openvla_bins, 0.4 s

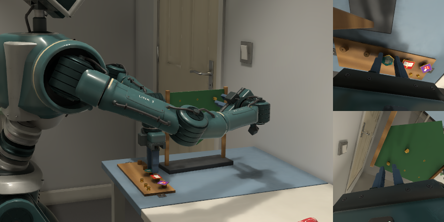R 183 -35 1634, -44 -18 88, -70 69 -20, 21. L -44 179 1568, -1 98 20, 36 19 -92, 32. Base. Camera 522, 1 -98 -20

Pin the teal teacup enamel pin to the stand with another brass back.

128 128 128 128 128 128 48 128 121 126 128 128 128 1 128 128 128
